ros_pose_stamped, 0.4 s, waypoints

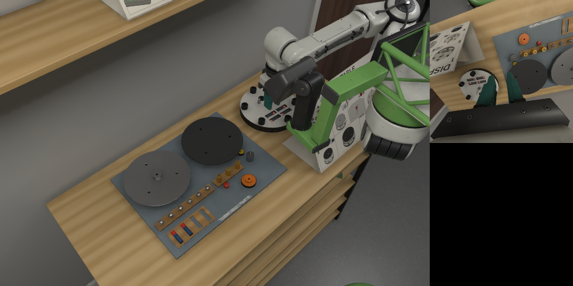R 681 71 290, 0 0 -100, -7 100 0, 26. Base. Camera 49 665 1120, 55 -32 -77, -52 -85 -1
pose: {position: {x: 0.6812, y: 0.0715, z: 0.2902}, orientation: {x: 0.037, y: -0.999, z: 0.002, w: 0.001}}
gripper: {position: 0.0257}
base: {forward: 0.0000, left: 0.0000, turn_left: 0.000}

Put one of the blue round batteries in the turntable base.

pose: {position: {x: 0.6570, y: 0.1579, z: 0.2461}, orientation: {x: 0.048, y: -0.999, z: -0.001, w: 0.000}}
